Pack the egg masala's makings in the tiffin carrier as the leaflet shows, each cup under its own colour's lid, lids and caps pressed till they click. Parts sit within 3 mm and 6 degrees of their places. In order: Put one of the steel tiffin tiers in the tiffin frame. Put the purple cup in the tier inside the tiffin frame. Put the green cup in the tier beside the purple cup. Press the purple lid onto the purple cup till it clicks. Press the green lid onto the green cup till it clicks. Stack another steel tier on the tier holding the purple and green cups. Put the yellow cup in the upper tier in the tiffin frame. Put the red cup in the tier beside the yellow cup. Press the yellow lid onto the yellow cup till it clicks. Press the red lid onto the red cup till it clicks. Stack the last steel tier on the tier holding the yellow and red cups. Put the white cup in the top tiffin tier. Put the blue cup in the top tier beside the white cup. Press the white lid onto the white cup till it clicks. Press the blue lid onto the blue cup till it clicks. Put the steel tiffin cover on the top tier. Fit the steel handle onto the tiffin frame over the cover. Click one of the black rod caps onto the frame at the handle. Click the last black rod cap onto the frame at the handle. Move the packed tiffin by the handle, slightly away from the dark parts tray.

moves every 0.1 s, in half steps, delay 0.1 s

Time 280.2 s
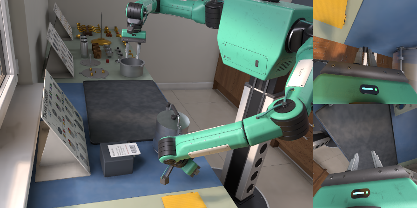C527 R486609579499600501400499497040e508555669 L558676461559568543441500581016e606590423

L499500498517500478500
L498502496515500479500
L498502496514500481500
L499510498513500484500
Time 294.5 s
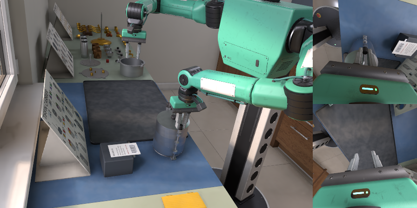C527 R486609579499600501400499497040e508555668 L540643484497600509404500472016e607570415

hold
hold
hold
L504502498500500500521
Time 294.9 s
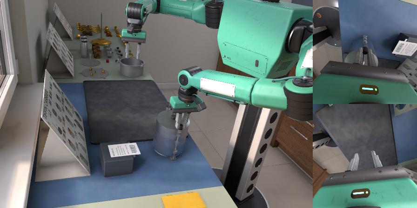C527 R486609579499600501400499497040e508555669 L540643484497600509404500472016e607570415

L504500498
hold
L503494503
L500484511
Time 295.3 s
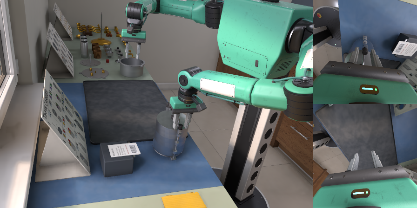C527 R486609579499600501400499497040e508555669 L540643484497600509404500472037e607570415

L498476520
L491480536
L488488549e459496526
L485492556e454498530
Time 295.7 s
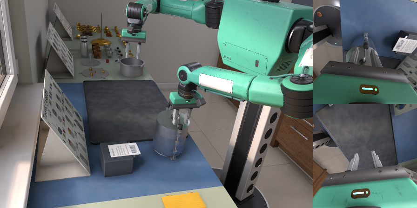C527 R486609579499600501400499497040e508555669 L539640489497600509404500472037e604569417

L487494556
L490498548
L493498535
L497498519
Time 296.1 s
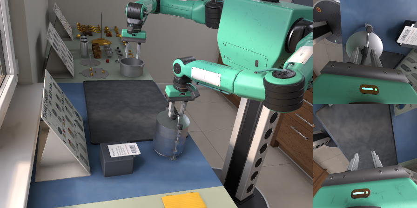C527 R486609579499600501400499497040e508555669 L536639500497600509404500472037e595569423

L502498506
hold
hold
L502498499500500500464
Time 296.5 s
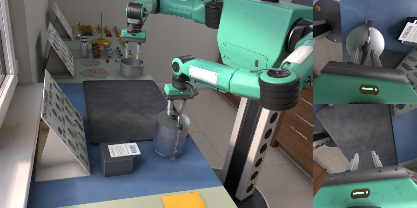C527 R486609579499600501400499497040e508555668 L535639502497600509404500472037e593569424

hold
hold
hold
hold
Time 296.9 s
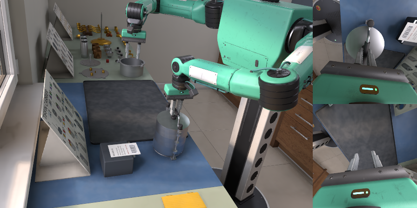C527 R486609579499600501400499497040e508555669 L535639502497600509404500472013e593569424

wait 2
L503496501
L503492501
L503488501
L502482504497498499500
L501476508494498500500
L499470509493500499500
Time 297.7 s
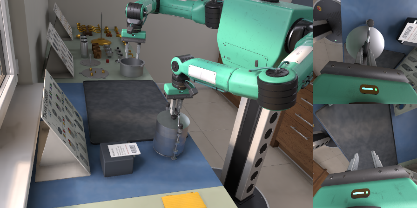C527 R485609579499600501400500497040e508555669 L535638503499600507404501471013e592569425

L500472506493500499500
L504466498
L507472491496498500500
L509480481496498500500
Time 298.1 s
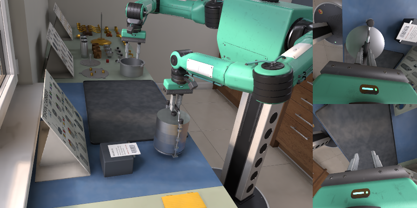C527 R485609579499600501400500497040e508555669 L535634504499600503404500471013e589566427

L511490476
L512490471
L513492469500500500500
L513496469497500499500
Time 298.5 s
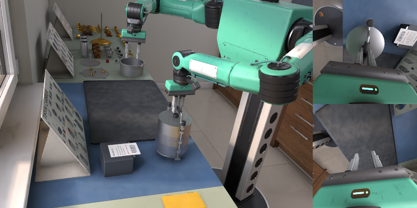C527 R486609579499600501400500497040e508555669 L537634498500600501404500471013e592565424

L513498473
L510500478
L507500486
L505498491
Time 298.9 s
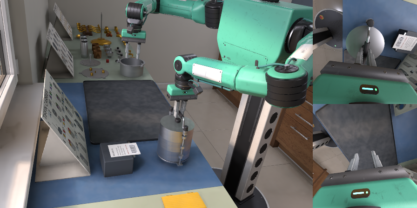C527 R486609579499600501400499497040e508555669 L538636493500600500404500471013e596565421

L505494496
hold
hold
hold
hold
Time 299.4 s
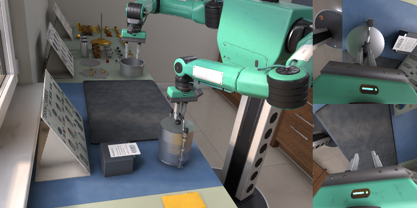C527 R486609579499600501400499497040e508555669 L539637492500600500404500471013e597566421

L502492499
L502496499
L504496500
L504496500
L503494501
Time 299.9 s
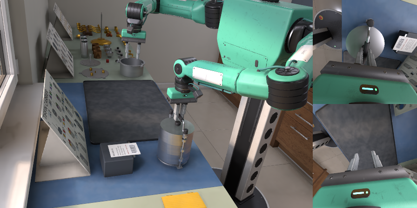C527 R486609579499600501400500497040e508555669 L539639492500600500404500471013e597566421

L503494501
L503494501
hold
hold
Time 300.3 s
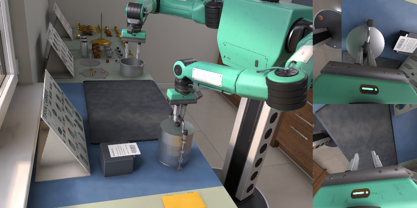C527 R486609579499600501400499497040e508555669 L539640492500600500404500471013e597567421

L504494500
L504496500
L504498500
L503498501
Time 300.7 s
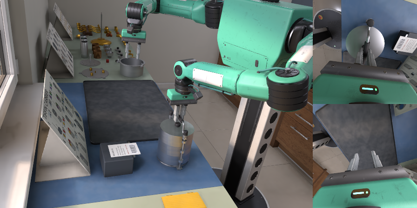C527 R486609579499600501400499497040e508555669 L539640492500600501404500471013e597567421

hold
hold
L503488501500500500500
hold
hold
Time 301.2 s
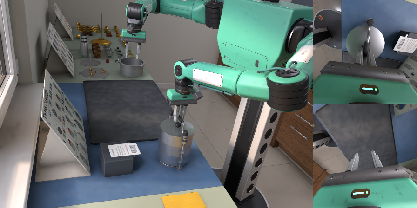C527 R486609579499600501400499497040e508555669 L539640492500600501404500471013e597567421

hold
L504488500
hold
hold
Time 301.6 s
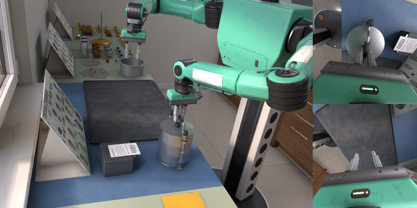C527 R486609579499600501400499497040e508555669 L539640492500600501404500471013e597567421

hold
L503488501500500500532
L503498501
hold
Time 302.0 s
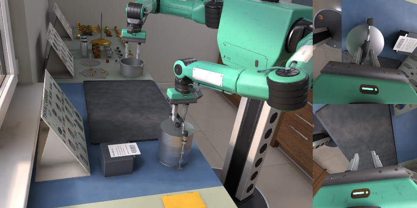C527 R486609579499600501400499497040e508555669 L538639492500600501404500471038e597567421

hold
L503500497
L504494498
L504484500498500501500
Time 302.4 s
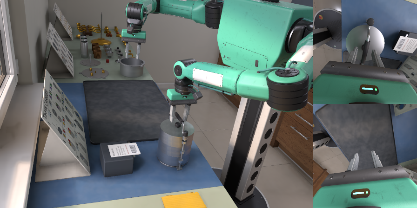C527 R486609579499600501400500497040e508555669 L539640492500600501404501471045e597567421

L504464500
L506440498
L515426483
L529422466
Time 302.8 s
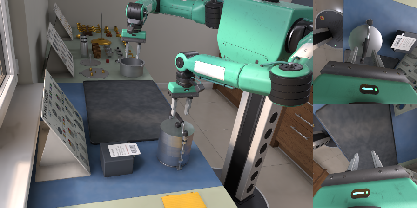C527 R486609579499600501400499497040e508555669 L539631491500600500404500471045e597563420

L545434448
L554448434
L560458425
L562462426
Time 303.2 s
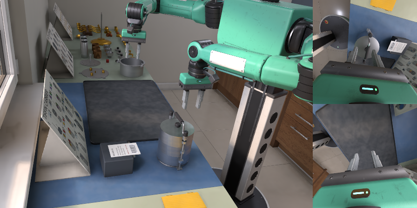C527 R486609579499600501400499497040e508555669 L548618479500600500404500470045e609555412

L557466430
L552470437e579480471
L542476450e562484483
L530482463e547490487
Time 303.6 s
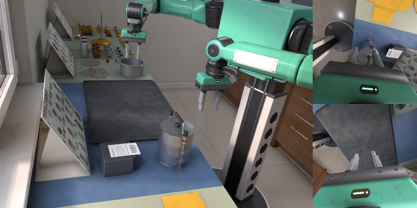C527 R486609579499600501400499497040e508555669 L559611465500600500404500471045e627551404

L517490480e524496494
L508494492e507498497
Le500498500
hold
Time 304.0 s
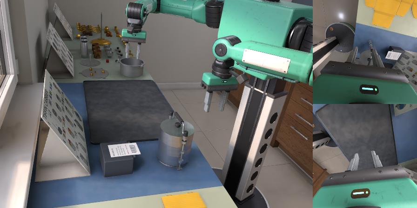C527 R486609579499600501400499497040e508554669 L562609461500600500404500471045e634550402

hold
hold
hold
hold
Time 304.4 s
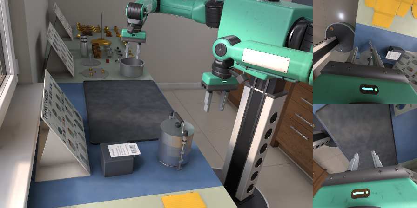C527 R486609579499600501400499497040e508554669 L562609461500600500404500470045e634549402

hold
hold
hold
hold
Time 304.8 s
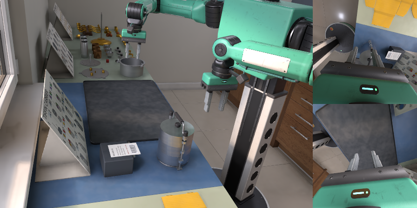C527 R486609579499600501400499497040e508554669 L562609461500600500404500470045e634549402

done
